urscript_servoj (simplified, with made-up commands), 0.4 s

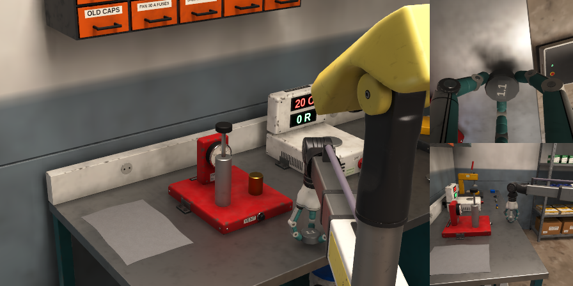R joints 34 103 174 0 -90 -168, 647 -395 34, 0 0 -100, -70 71 0, 49, tips 0 -31 146, 29 16 146, -29 17 146. Torso joints 660. Camera -492 717 978, 75 -52 -40, -57 -82 1
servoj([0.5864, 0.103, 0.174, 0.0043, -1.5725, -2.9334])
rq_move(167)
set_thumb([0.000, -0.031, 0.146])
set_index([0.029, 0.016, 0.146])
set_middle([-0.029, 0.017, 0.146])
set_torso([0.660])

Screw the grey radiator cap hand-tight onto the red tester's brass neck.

rq_move(194)
set_thumb([0.000, -0.005, 0.135])
set_index([-0.003, -0.002, 0.129])
set_middle([0.002, -0.001, 0.129])
set_torso([0.709])
